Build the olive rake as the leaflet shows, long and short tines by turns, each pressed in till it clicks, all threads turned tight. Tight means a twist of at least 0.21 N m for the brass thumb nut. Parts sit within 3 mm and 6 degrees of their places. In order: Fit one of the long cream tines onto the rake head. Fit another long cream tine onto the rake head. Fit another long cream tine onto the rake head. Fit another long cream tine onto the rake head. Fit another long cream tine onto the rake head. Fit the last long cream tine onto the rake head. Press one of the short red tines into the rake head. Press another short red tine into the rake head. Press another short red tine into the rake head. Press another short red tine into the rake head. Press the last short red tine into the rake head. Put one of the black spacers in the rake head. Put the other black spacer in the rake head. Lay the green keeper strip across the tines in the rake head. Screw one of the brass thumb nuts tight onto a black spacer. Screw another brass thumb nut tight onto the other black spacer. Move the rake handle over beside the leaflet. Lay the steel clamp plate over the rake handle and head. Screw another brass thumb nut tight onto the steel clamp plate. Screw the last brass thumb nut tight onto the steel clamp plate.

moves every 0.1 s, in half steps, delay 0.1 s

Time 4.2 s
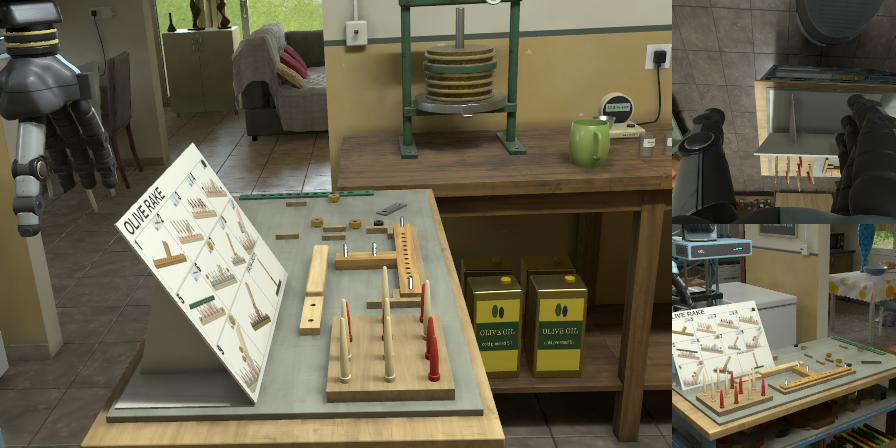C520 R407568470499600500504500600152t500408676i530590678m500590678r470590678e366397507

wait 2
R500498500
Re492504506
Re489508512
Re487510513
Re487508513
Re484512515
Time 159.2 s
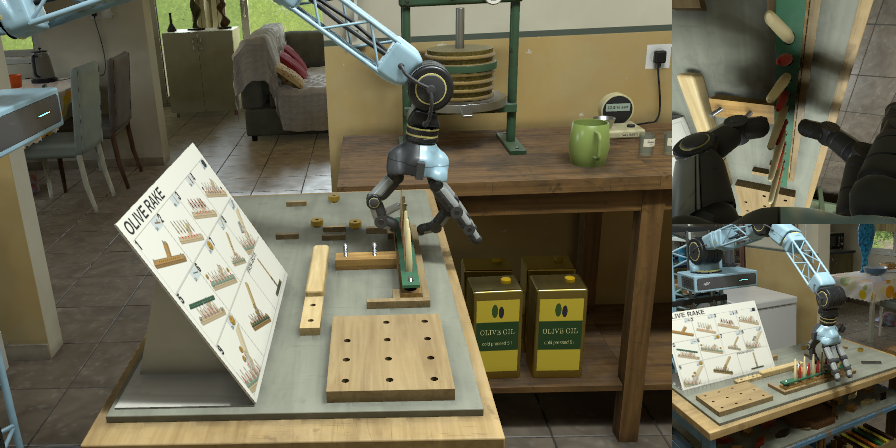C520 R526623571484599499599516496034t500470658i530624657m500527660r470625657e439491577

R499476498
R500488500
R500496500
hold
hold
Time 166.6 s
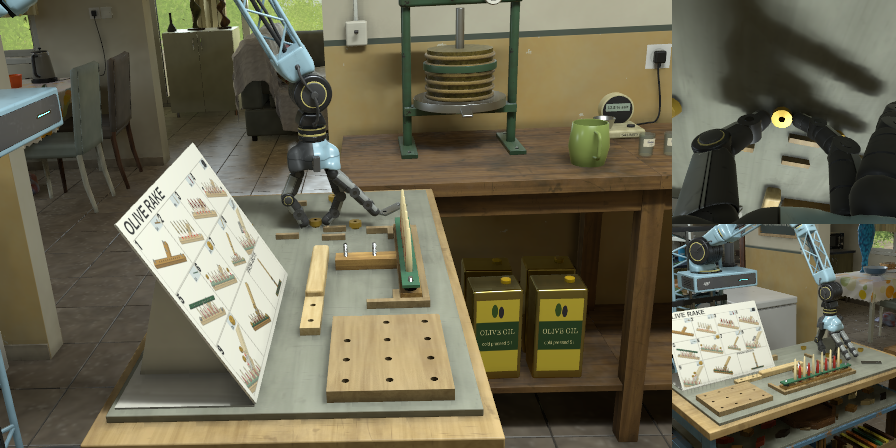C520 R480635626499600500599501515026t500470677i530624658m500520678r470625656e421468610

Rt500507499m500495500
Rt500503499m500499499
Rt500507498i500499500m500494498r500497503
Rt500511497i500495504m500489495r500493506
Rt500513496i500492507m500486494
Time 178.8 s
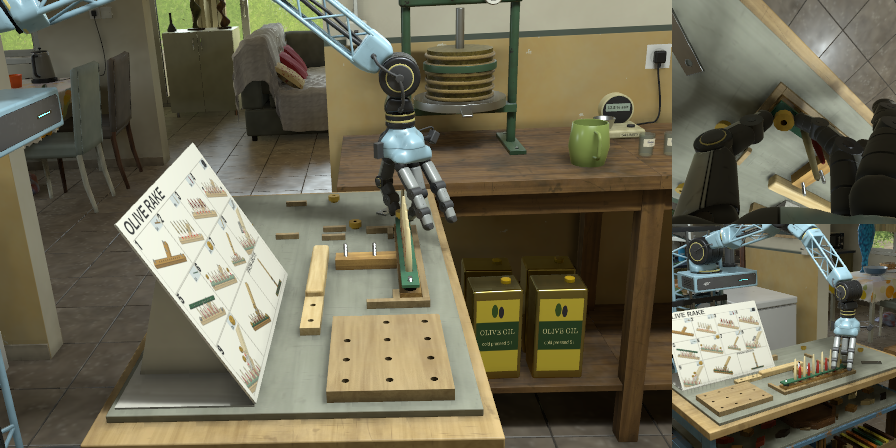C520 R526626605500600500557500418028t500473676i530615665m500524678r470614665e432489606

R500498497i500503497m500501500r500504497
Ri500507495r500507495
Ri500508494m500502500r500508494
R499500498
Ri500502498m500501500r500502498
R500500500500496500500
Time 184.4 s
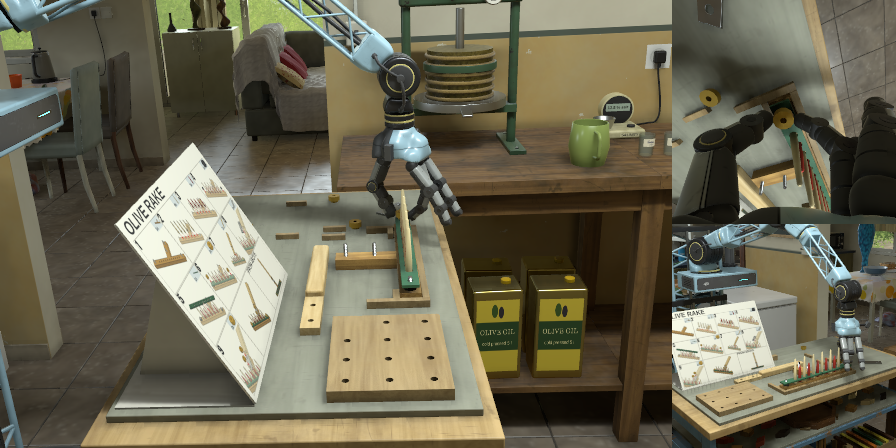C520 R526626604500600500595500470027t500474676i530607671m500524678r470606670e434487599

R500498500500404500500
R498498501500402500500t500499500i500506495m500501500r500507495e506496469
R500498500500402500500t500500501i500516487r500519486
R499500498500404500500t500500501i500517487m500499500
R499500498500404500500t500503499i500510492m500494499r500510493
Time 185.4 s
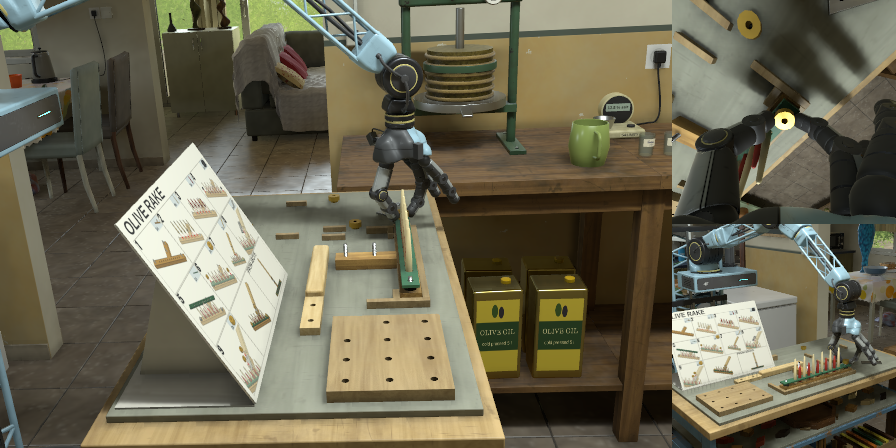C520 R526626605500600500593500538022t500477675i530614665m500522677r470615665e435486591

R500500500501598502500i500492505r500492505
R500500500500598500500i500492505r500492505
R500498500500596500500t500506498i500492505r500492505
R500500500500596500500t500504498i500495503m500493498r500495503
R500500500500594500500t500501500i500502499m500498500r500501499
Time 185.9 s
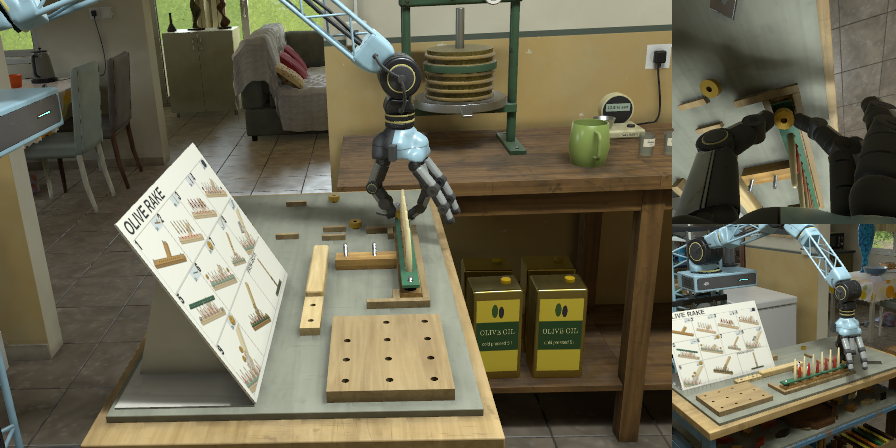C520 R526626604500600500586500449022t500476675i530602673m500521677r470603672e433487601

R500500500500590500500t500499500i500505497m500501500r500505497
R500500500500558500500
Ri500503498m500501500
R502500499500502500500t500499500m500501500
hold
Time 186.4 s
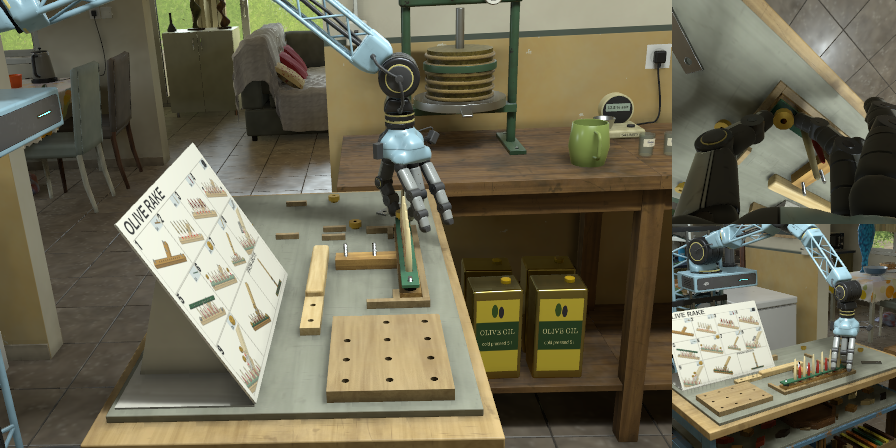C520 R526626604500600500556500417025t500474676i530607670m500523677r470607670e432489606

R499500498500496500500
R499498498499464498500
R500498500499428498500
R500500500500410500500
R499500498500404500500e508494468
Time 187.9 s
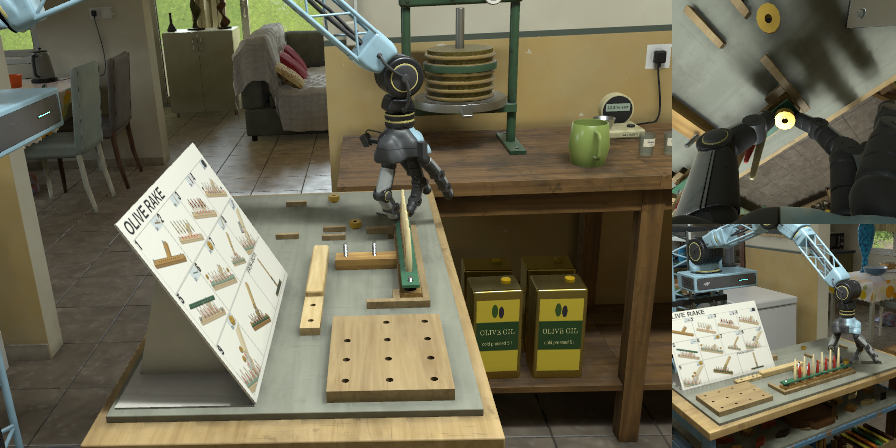C520 R526626605500600500582500558022t500477675i530614666m500522677r470614665e436486589

R500500497500600500500i500492505m500489497r500492505
R499500498500598500500i500492505r500492505
R500500500500598500500i500492505m500490497r500492505
R502500499500596500500t500505499i500492505m500491498r500492505
R502500499500594500500i500492504m500492498r500492505
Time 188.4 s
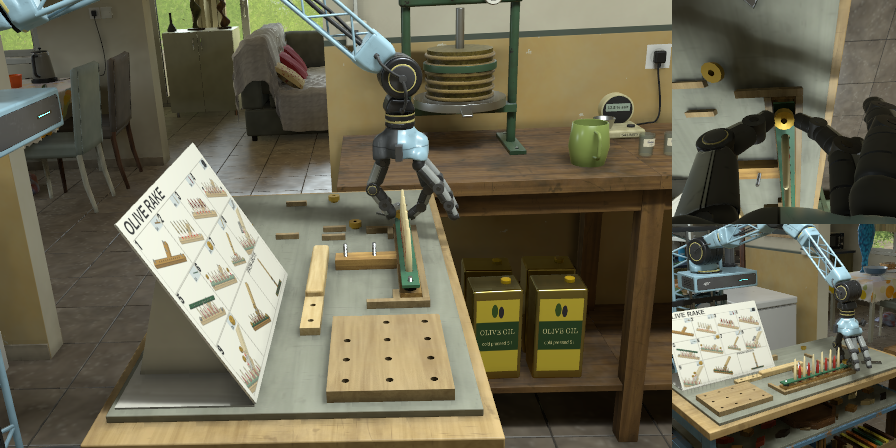C520 R526626604500600500595500469021t500476675i530604672m500521677r470604672e434487599

R500500500500592500500t500503499i500497501m500496499r500497501e490508542
R500500500500592500500t500501500i500504498m500500499r500504498
R500500500500576500500t500500499i500507497m500501500r500506496
R502500499500508500500m500501500r500505497
R500500497499440498500t500499499i500501499m500501500
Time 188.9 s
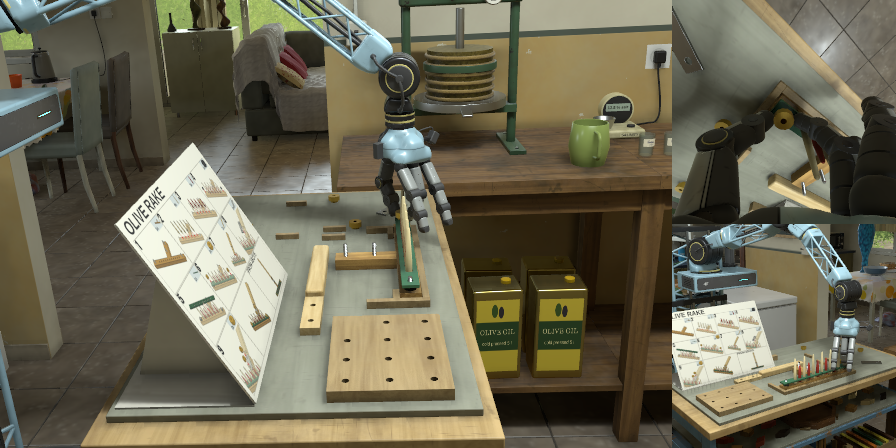C520 R526626605499600500560500420024t500475675i530606671m500522678r470605671e432489606

R500500497499410498500m500502500
R499500498500406500500
R499500498500404500500
R500498500500404500500
R500498500500404500500t500500501i500505497r500505497
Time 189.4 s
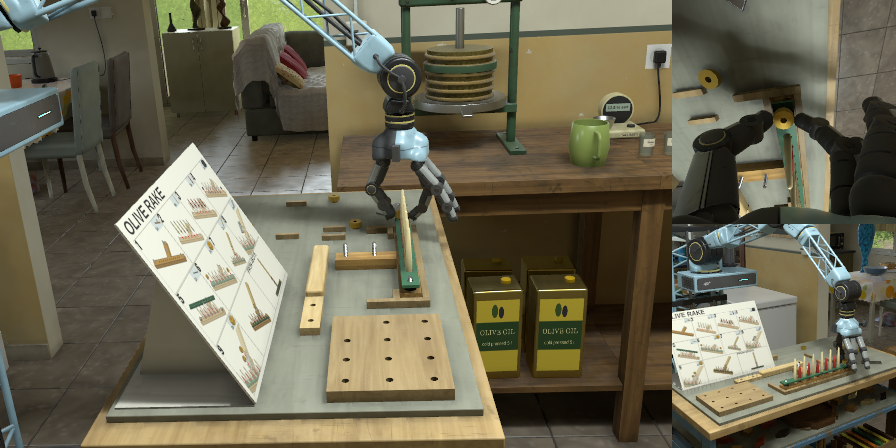C520 R526626604500600500600500495027t500474675i530606671m500524678r470606670e434486596

R500500500500402500500t500499501i500511492m500501500r500511493
R500500500500402500500t500500501i500518486m500499500r500518487
R500498500500404500500
R499498498500412500500t500503499i500507495m500494498r500507495
R499500498500476500500t500507498i500497503m500490497r500494505
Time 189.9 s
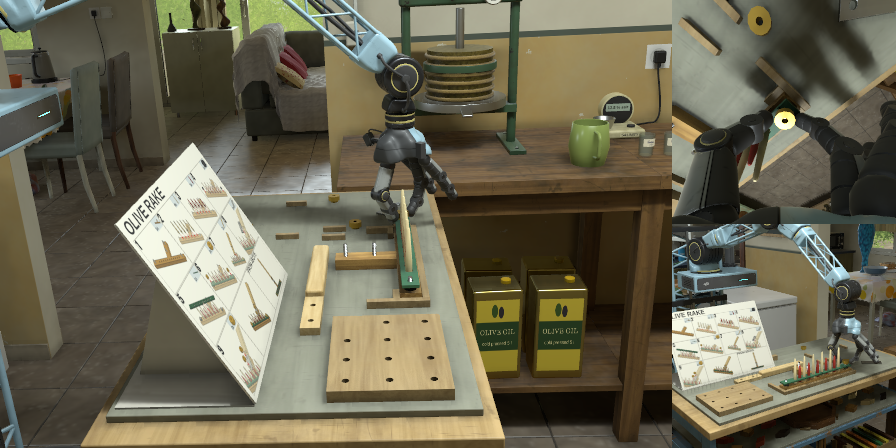C520 R526626605500600500566500575027t500474676i530623658m500524678r470623658e436486586

R500500500500552500500t500508497i500492506m500488496r500492506
R498500501500592500500t500506498i500492506r500492506e494502543
R500500500500600500500i500492506m500489497r500492506
R500498500500600500500t500505499i500492505r500492505
R500500500500598500500i500492505m500490497r500492505
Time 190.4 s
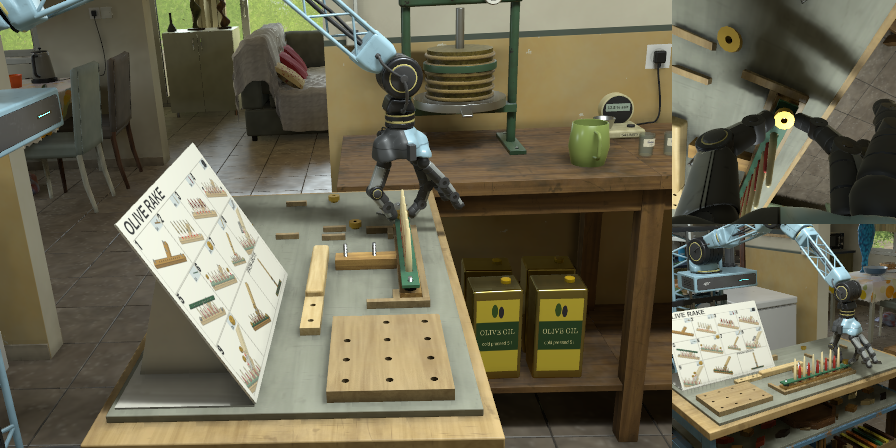C520 R526626604500600500599500512021t500476675i530612667m500521677r470611667e435486594

R500500500500596500500i500492505r500492505
R500500500502594499500i500492505r500492505
R500500500502594499500t500505499i500495503m500493498r500494503
R500500500500594500500t500502499i500501499m500498499r500501499
R500500500500590500500t500500499i500505497m500501500r500505497
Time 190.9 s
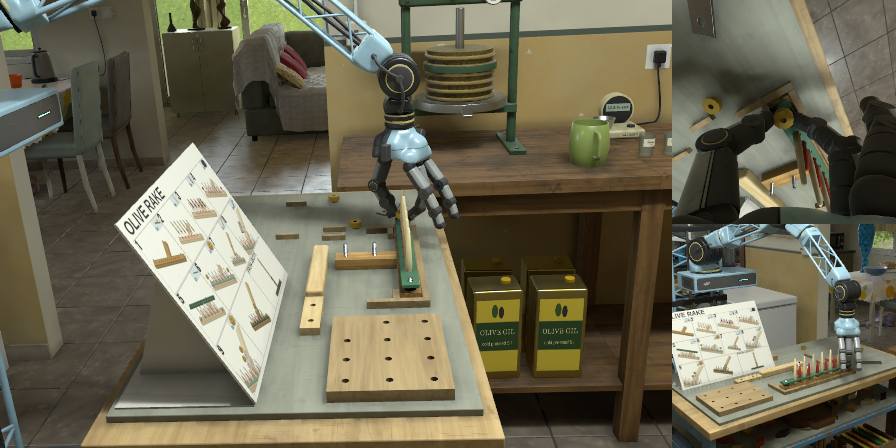C520 R526626604500600500571500430022t500475676i530603672m500521677r470601673e433488604

R500500500500536500500t500499500
R500500500500462500500m500501500
R500500497500418500500t500499500m500501500e506494475
R500500497500406500500t500499500
R499500498497404500500t500499500
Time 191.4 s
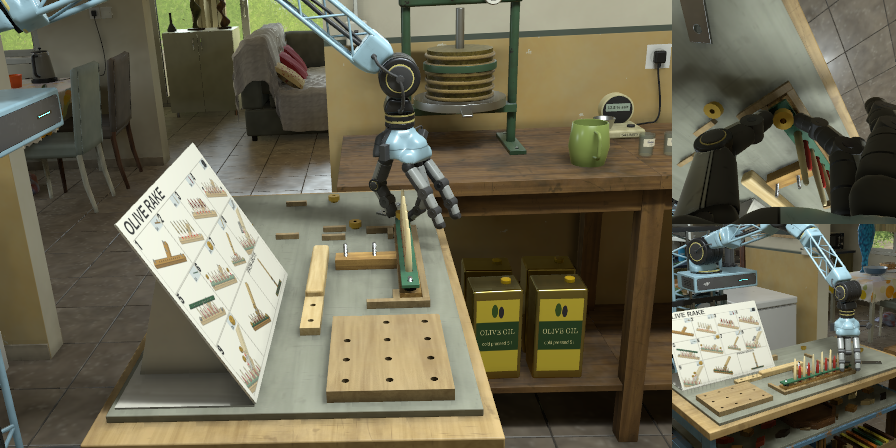C520 R526626604500600500589500454027t500473676i530608669m500523678r470607670e433487601

R500498500499404498500
R500498500500404500500t500500499
R499500498500404500500t500501500i500502498r500503498
R499500498500404500500t500500501i500517488r500518487
R500500500500402500500t500499501m500501501
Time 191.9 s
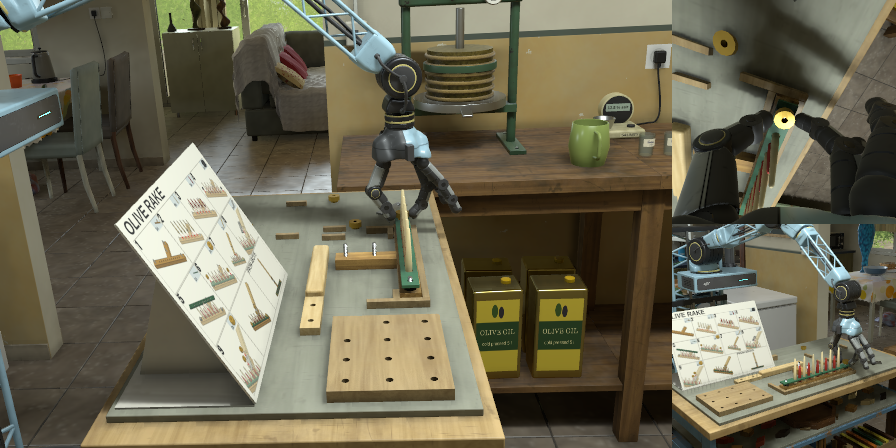C520 R526626604500600500591500542028t500474675i530611667m500524678r470611668e435486591

R500500500498402501500t500501500i500512492m500496499r500512491
R499500498498448501500t500505498i500498501m500490497r500499500
R500498500500526500500t500508497i500492506m500487496r500493506
R500500500502580499500t500507498i500491507r500492506
R500500500502598499500i500494504r500492506
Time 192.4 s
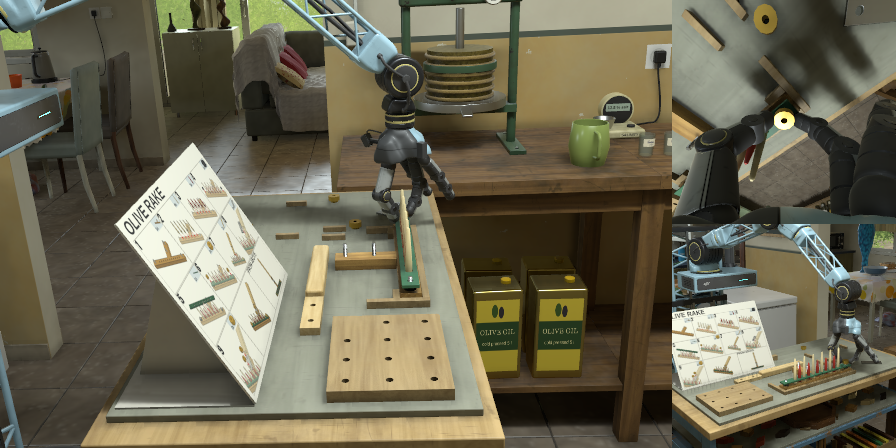C520 R526626605500600500584500555022t500476675i530612667m500521677r470618663e436486589

R500498500501598502500t500506499i500497502r500492506
R500500500501598502500r500492505
R500500500500598500500i500502499m500490497r500492505
R500498500500596500500r500493504
R500500500500596500500t500505499i500502499m500493498e491508543
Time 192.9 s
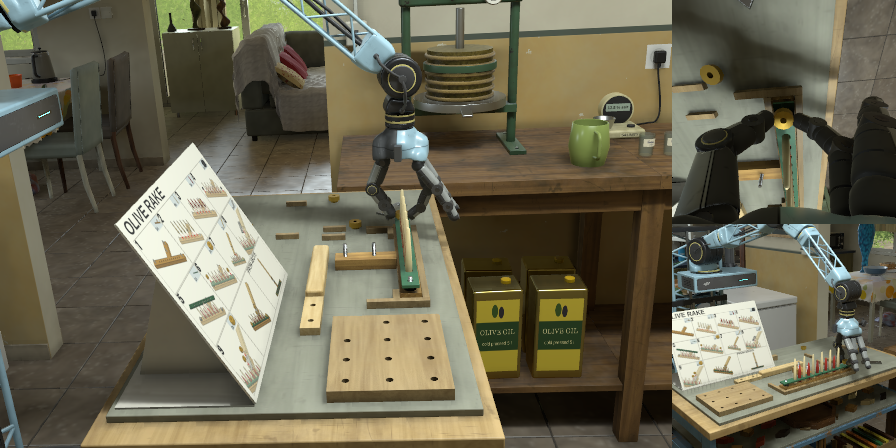C520 R526626604500600500594500466021t500476675i530607671m500520677r470606671e434487599

R500500500500596500500t500501499i500499500m500498499r500502499
R500500500500590500500t500499500m500501500r500504498
R502500499500556500500
R500500500500520500500t500499500m500501500
Rt500499500m500501500
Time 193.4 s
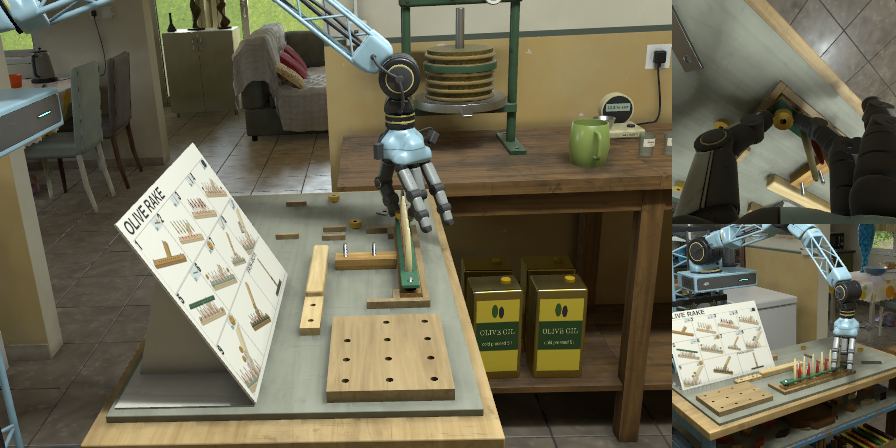C520 R526626604499600500556500417025t500474676i530605671m500522677r470609670e432489606

Ri500502499m500502500r500501499
R500500500499494498500
R500500500499464498500i500501500
R499498498500430500500
R499500496500410500500i500507496m500501500r500507495
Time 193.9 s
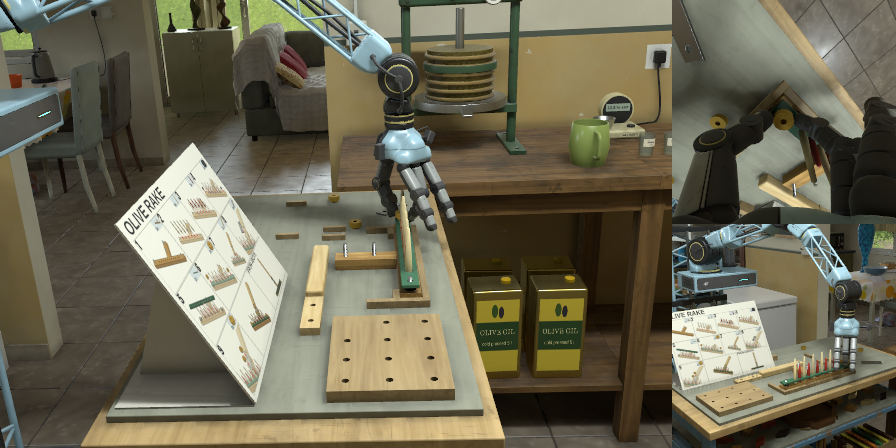C520 R526626604500600500576500435027t500473676i530608670m500524678r470609669e433488603

R499500498500404500500i500510493r500510493
R499500498500402500500i500508494
R500498500500402500500i500507494m500501500r500506495
R499500498500404500500i500507494r500504496
R500500500500404500500t500499500i500507494r500504496
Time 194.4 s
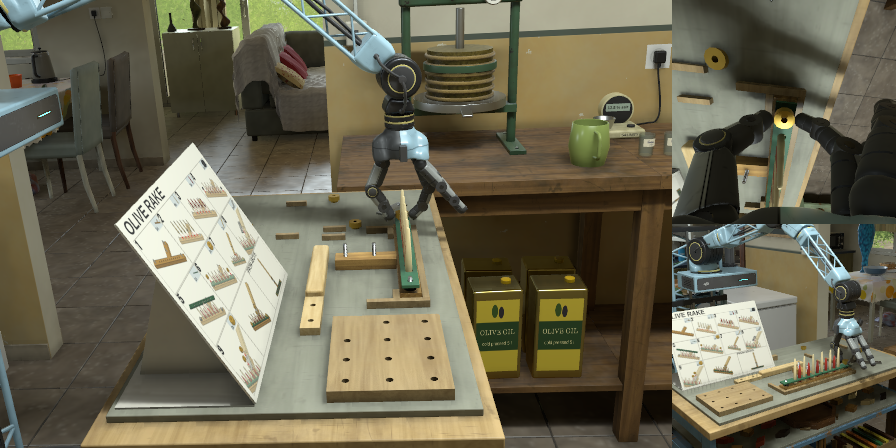C520 R526626604500600500598500521029t500473676i530618663m500525678r470620661e435486593

R500500500500404500500t500503500i500507494m500498500r500505496
R499498498500404500500t500502500i500503497r500503498
R499498498500434500500t500505499i500497502m500493498r500497503
R500500500500508500500t500507498i500493506m500489497r500493506e497500512
R498502501500572500500i500492506r500492507
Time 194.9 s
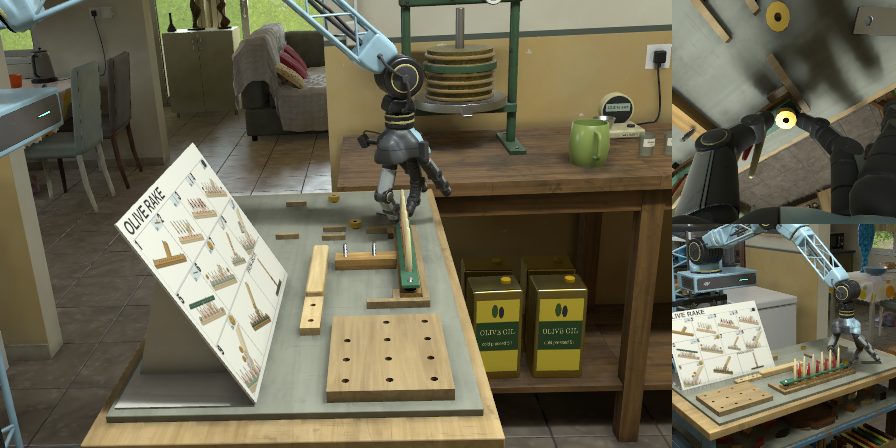C520 R526626604500600500571500571024t500477675i530620660m500523677r470621660e436486587

R498500501500596500500t500506498i500492506m500488496r500492507
R499498498500600500500i500492506m500490497r500492506
R499498498500598500500i500492505r500492506
R500500500500598500500i500492505r500493505
R500500500500596500500i500492505r500494504
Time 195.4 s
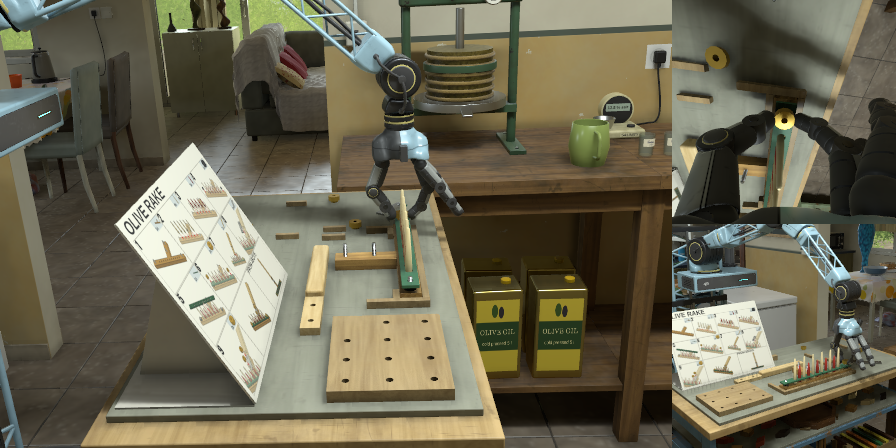C520 R526627604500600500599500487021t500477675i530608669m500522677r470610669e434486597

R502498499500594500500t500506498i500492505r500498501
R500498500500592500500t500504499i500497502m500495499
R500500500502592499500t500501500i500503498m500499500r500503498
R499500498502576499500t500499500i500505496m500501500
R499500498500508500500
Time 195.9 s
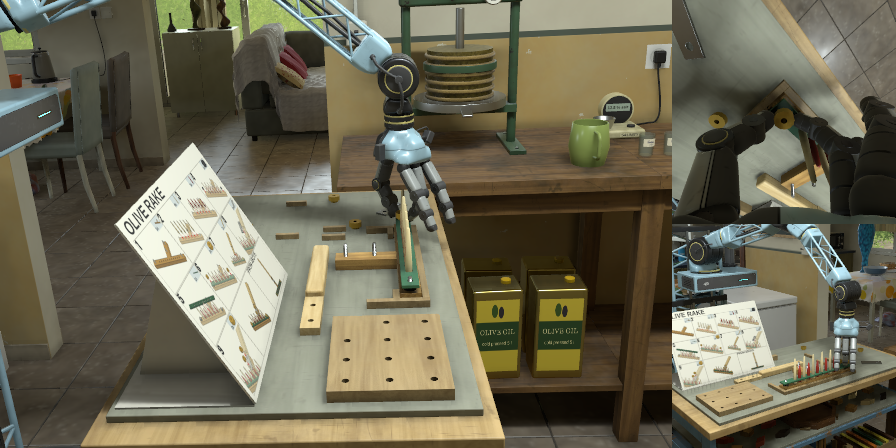C520 R526626604500600500557500418023t500476675i530605671m500522678r470609669e432488606

R502500499498440501500t500499500m500501500
R500500497500410500500m500501500
R499500498500406500500i500501500
R499498498500404500500t500500499e506494469
R501500502500404500500
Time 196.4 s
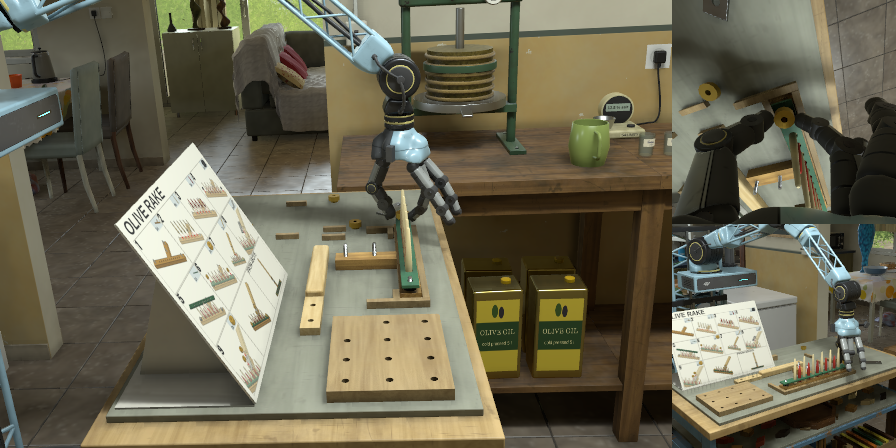C520 R526627604500600500597500477027t500474675i530608669m500524678r470610669e434487598

R501500502500404500500
R500498500499402498500
R499498498499402498500t500500501i500517488m500501500r500515488
R497498500500404500500t500499501m500498500
R499500498500412500500t500502500i500511492m500494498r500510492
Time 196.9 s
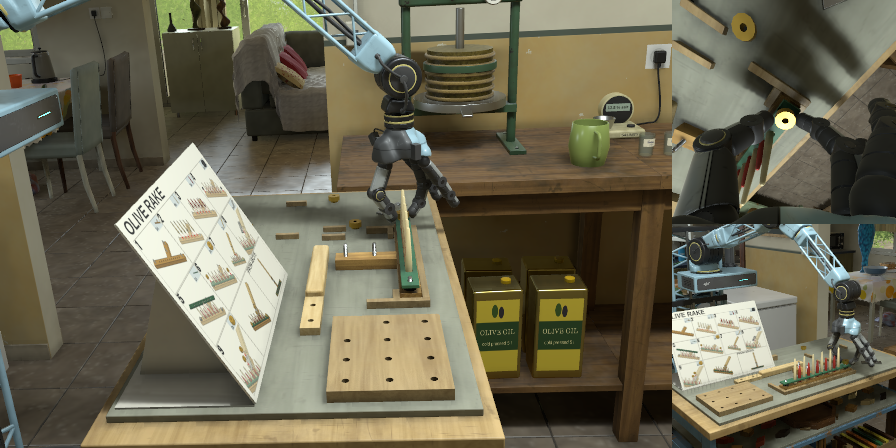C520 R526626604500600500577500564028t500474675i530620661m500525678r470620661e436485588

R499500498500476500500t500505499i500496503m500489497r500499501
R500500500501554502500t500506498m500488496r500492507
R498500501501592502500t500506498i500492506m500488496
R499500498500600500500i500492506m500489497r500491506
R499500498500600500500t500505499i500492505r500493505
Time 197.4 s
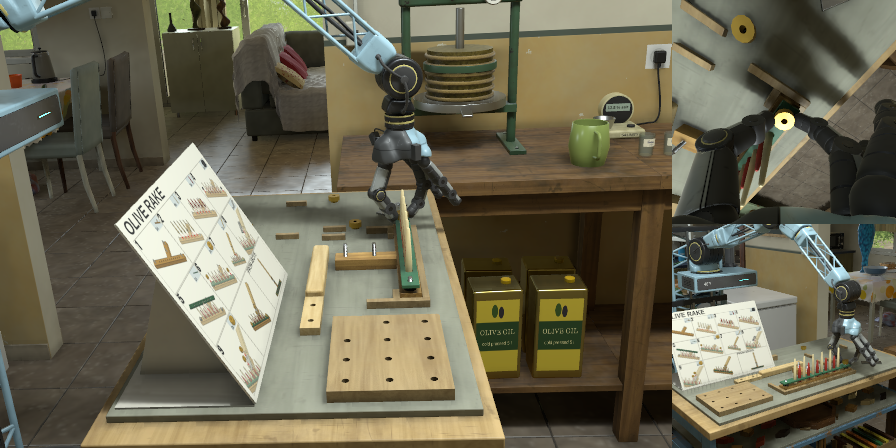C520 R526627605500600500595500531022t500477675i530614665m500522677r470614666e435486592

R499500498500598500500i500492505r500492505
R499500498500596500500i500492505r500492505
R499500498501594502500i500492505r500492505
R500500500501594502500t500504499i500495503m500493498r500496503
R500500497500594500500t500501499i500501499m500497499r500502499
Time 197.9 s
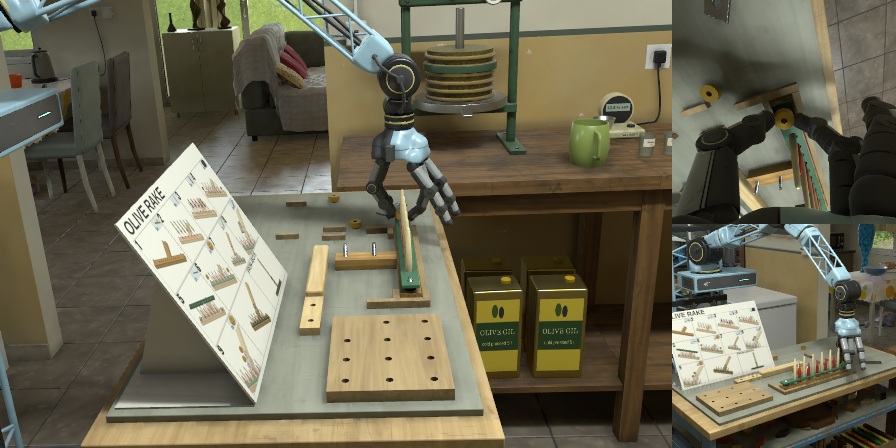C520 R526627604500600500583501444021t500476675i530603673m500521677r470604673e433488602

R499500498500590500500t500500499i500505497m500501500r500505497
R500500500500536500500
R500500500499462498500t500499500m500502500e502498496
R502500499499418498500
R500500500500406500500
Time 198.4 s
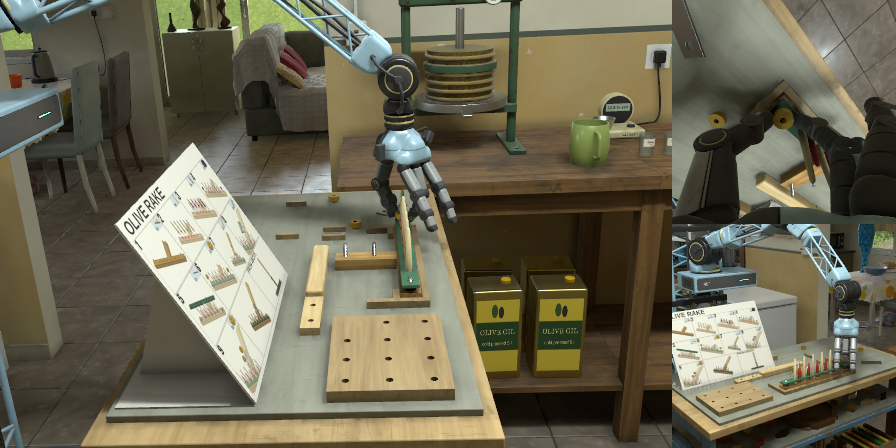C520 R526627604500600500579500439026t500474675i530607670m500523678r470608670e433488603

R500500500500406500500
R500500497500404500500
R500498500500404500500
R500498500500404500500
R500498500500402500500t500499501i500516489m500501501r500511492
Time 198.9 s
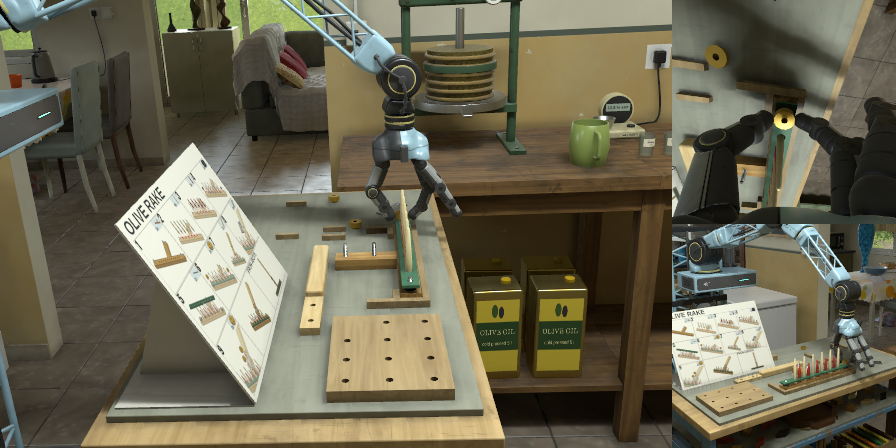C520 R526627604500600500597500524027t500474675i530607670m500524678r470608670e435486593

R499500498500402500500i500517487r500516487
R499500498499404498500t500502500i500513490m500495499r500513490
R500500500500448500500t500506498i500501499m500490497r500503498
R500498500500524500500t500508497i500495504m500486495r500492506
R500500500500580500500i500493506r500492506
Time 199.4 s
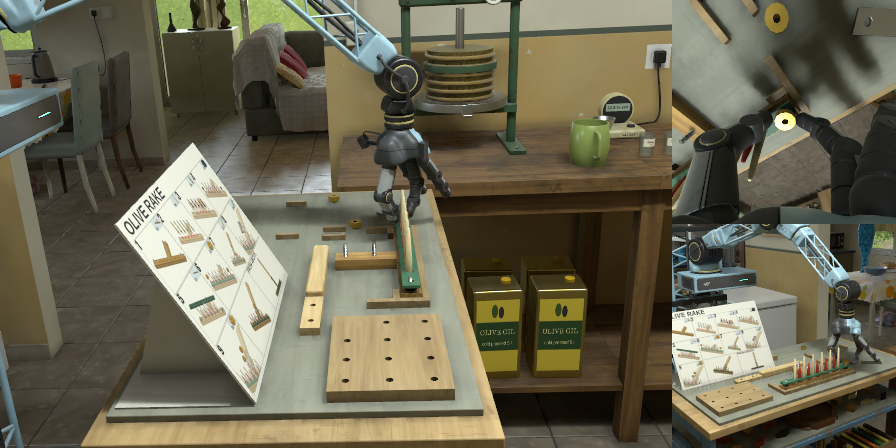C520 R526627605500600500572500569027t500475675i530618663m500525678r470620661e436486587

R499500498500598500500i500493505r500492506
R499500498501600502500t500505499i500495504m500490497r500492505
R499498498501598502500i500496503r500492505e492504545
R499498498500598500500t500505499i500494504r500492505
R500500497500598500500i500497502r500492505
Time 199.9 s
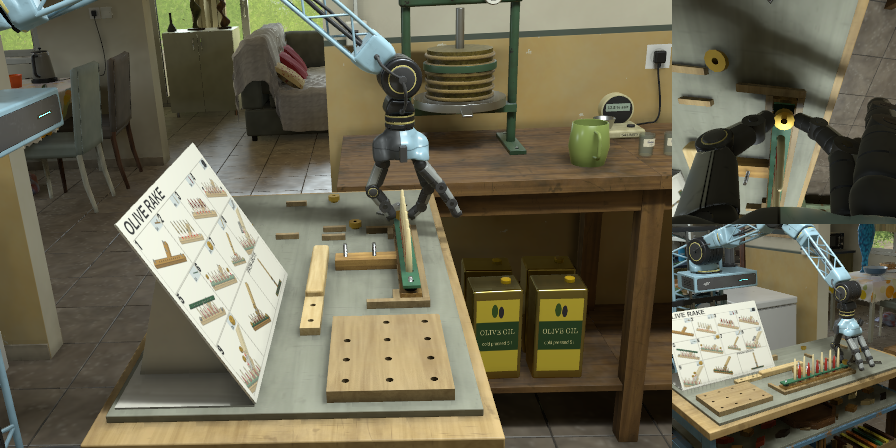C520 R526627605500600500599500484022t500476675i530609669m500521677r470607670e434486598

R500500497500596500500t500504499i500499500m500493498r500495503
R500500497500594500500t500501500i500503498m500498500r500501499
R500500500500590500500t500500499m500501500r500505497
R500500500500558500500m500502500
R500500500500520500500t500500499
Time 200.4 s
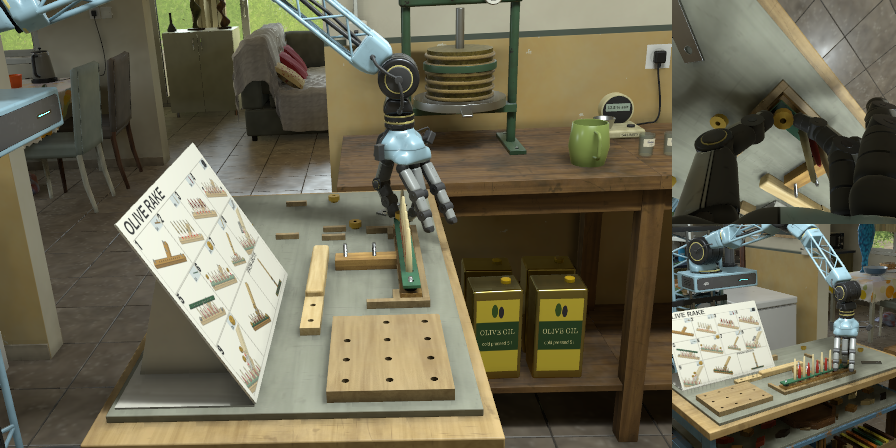C520 R526627604500600500558500418024t500475675i530610669m500522677r470607670e432489606

Rm500501500
R500500500500500500500m500501500
Rm500501500
R500500500500496500500
R500500500500464500500m500501500
R499500498499428498500
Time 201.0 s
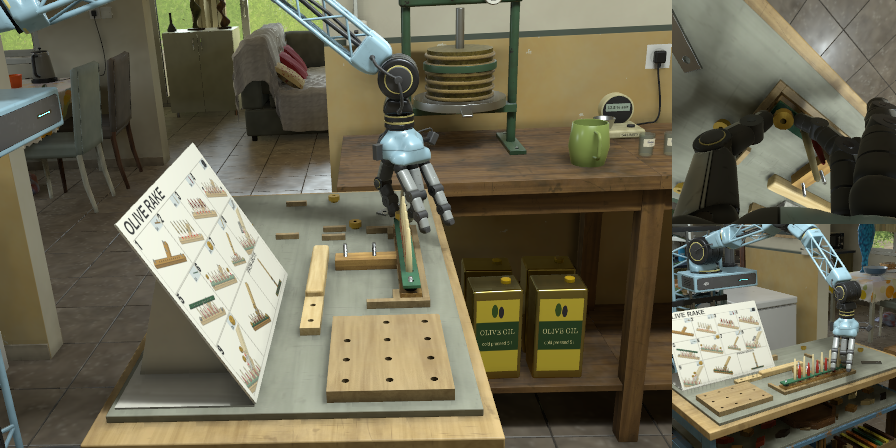C520 R526627604500600500560500420025t500474675i530610669m500523677r470608670e432488605

R500500497499410498500m500501500
R499498498500404500500
R499500498500402500500
R500500500500402500500
R500498500498404501500t500500501i500504497r500505497
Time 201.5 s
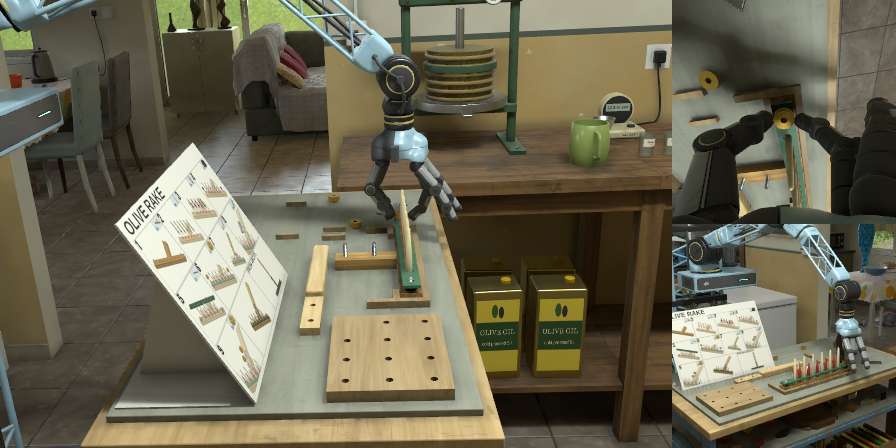C520 R526627604500600500600500494026t500474675i530610669m500524677r470608670e435486595

R500498500498404501500t500499501i500507495r500508495
R499500498500404500500t500500501i500514488m500502501r500516488
R499500498500404500500i500511490m500499500
R499500498500434500500t500503499i500505495m500494499r500505496
R500500500500508500500t500504499i500501500m500492498r500498501e497500510
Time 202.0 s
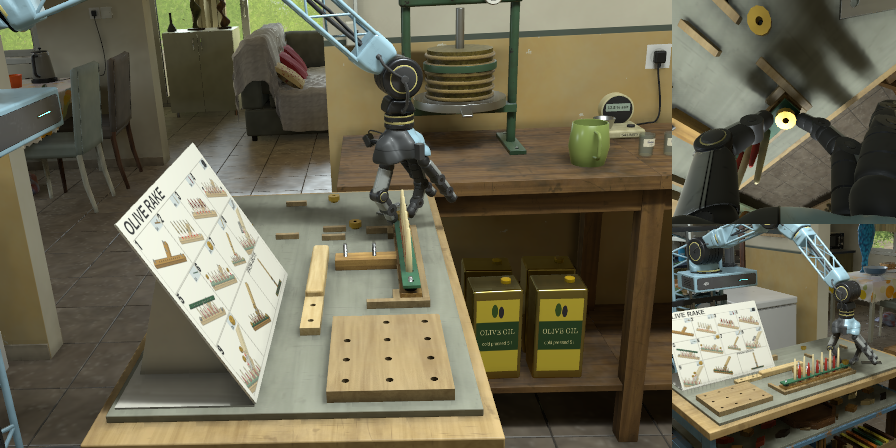C520 R526626604500600500568500574029t500473676i530619662m500526678r470623659e436485586

R501500502500572500500t500505498i500498502m500491497r500494505e493502536
R498500501500596500500t500505498i500496503m500490497r500493506
R499500498500598500500t500505498i500493505m500490497r500492506
R500498497502598499500t500505499i500493505r500492506
R500498497500598500500i500492505m500490497r500492505
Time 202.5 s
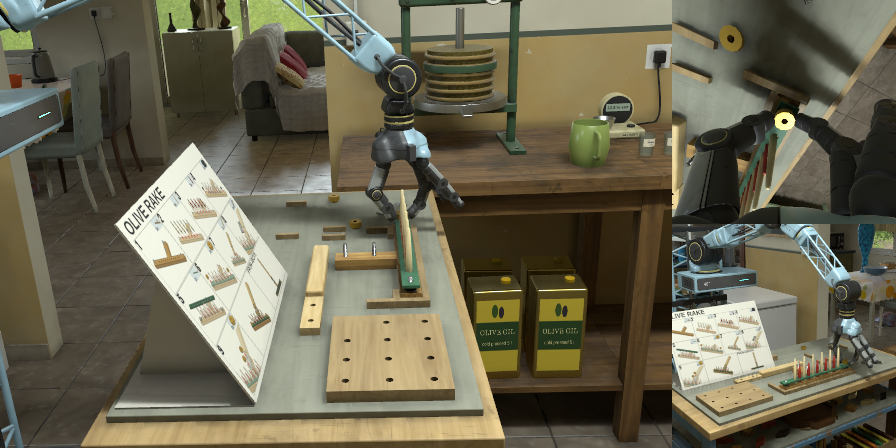C520 R526627605500600500599500515022t500477674i530613666m500522677r470614666e434486595

R500498497501596502500i500492505r500492505
R500500497500594500500t500506498i500492505r500493504
R499500498500594500500t500503499i500498501m500495499r500499501
R499500498500594500500t500501500i500504498m500501500r500504498
R499500498500576500500t500500499i500506496m500501500r500505497
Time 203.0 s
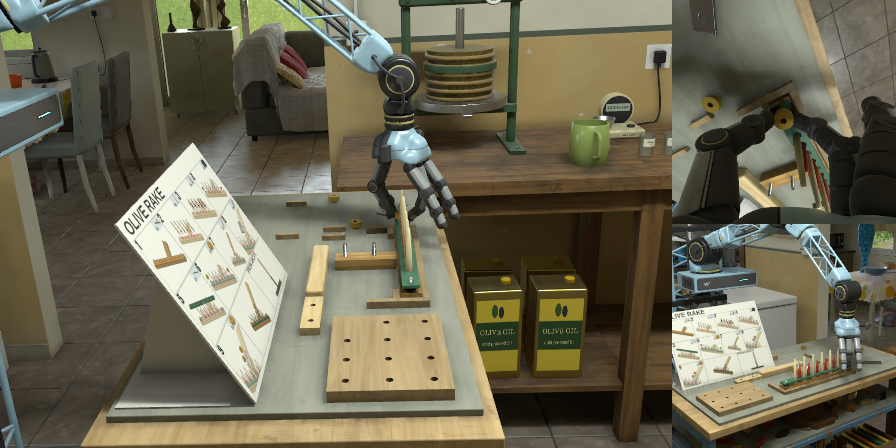C520 R526627604500600500573500431022t500476675i530605672m500521677r470606671e433488604

R499500498500506500500t500499500m500501500e497502510
R502500499499440498500i500501499m500501500
R502500499499410498500
R500500500500406500500
R499500498500404500500
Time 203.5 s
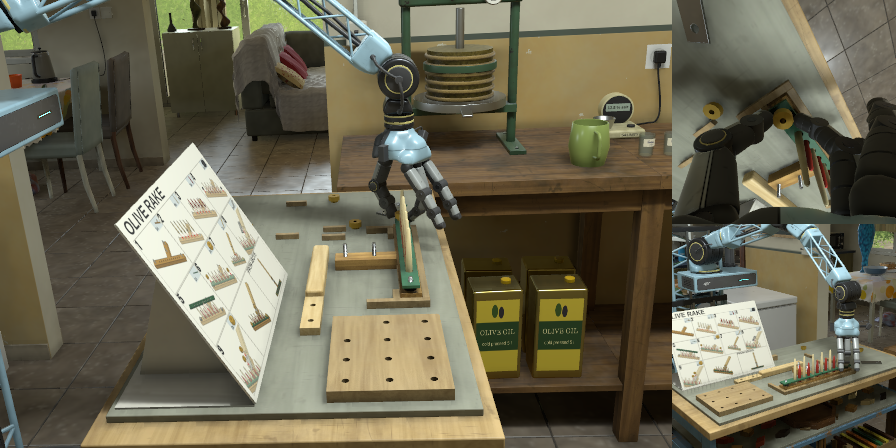C520 R526627604500600500588500452026t500474675i530610668m500523677r470610669e433487601

R500500500500404500500t500501499
R500498500500404500500
R500498500500404500500
R499500498500402500500t500500501i500515488m500500501r500515488
R499500498500402500500i500514489m500498500r500514489
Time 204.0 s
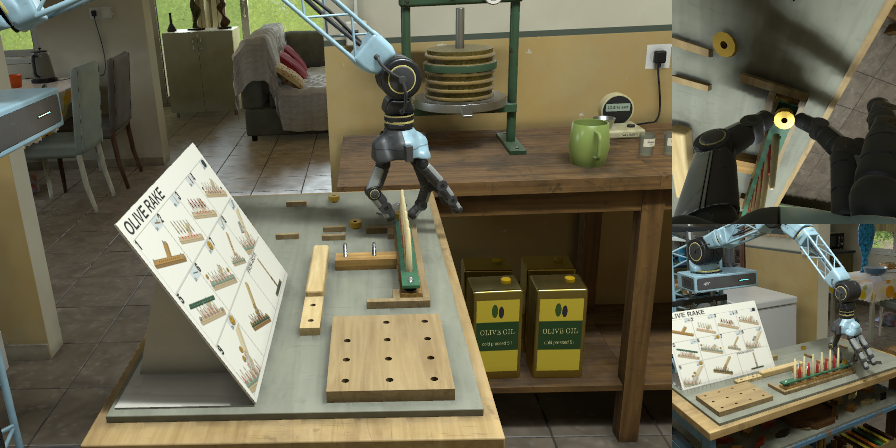C520 R526627604500600500592500540026t500475675i530610668m500524678r470610668e436486590

R498500501500412500500t500502500i500508493m500493498r500508494
R500500500500478500500t500506498i500493505m500488496r500495504
R500500497500554500500i500492506
R500500497500592500500i500492506r500492506
R500498497500600500500i500492505r500492506
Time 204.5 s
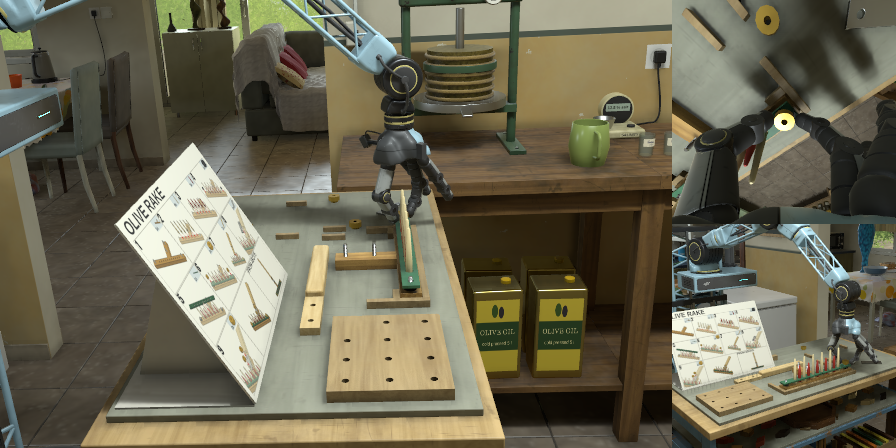C520 R526627605500600500583500556024t500476675i530615664m500523678r470616664e436486590

R499498498500598500500t500505499i500492505m500489497r500492505
R499498498500598500500i500492505r500492505
R500498497501598502500i500492505r500493504e491508546
R499500498501596502500i500492504r500492504
R499500498500594500500t500504499i500495503m500493498r500495503
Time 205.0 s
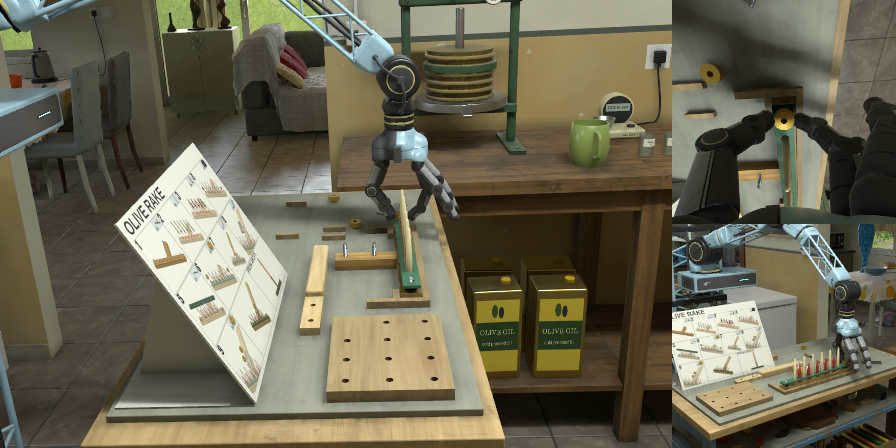C520 R526627604500600500595500467022t500476675i530604671m500521678r470605671e433487601

R499500498500592500500t500502499i500502499m500498499r500501500
R499500498500590500500t500500499i500505497m500500499r500505497
R498500497498538501500t500500499i500505497m500499499
R493500495498464501500m500497499
R493500495498418501500t500499500m500497499
